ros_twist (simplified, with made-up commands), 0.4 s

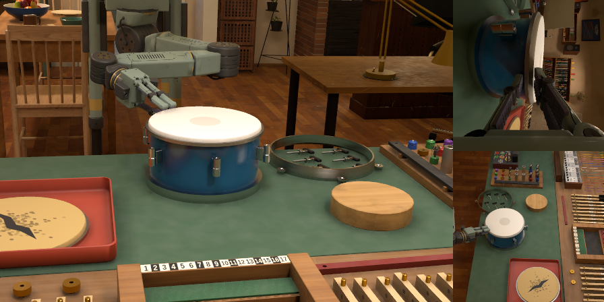R 818 19 138, 79 56 -25, 21 14 97, 22. Base. Camera 2281 -143 554, -92 20 -33, 20 98 4

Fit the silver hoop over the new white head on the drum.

twist: {linear: {x: -0.055, y: -0.040, z: 0.021}, angular: {x: 0.00, y: 0.00, z: 0.00}}
gripper: {position: 0.022}
cmd_vel: {linear: {x: 0.000, y: 0.000}, angular: {z: 0.000}}
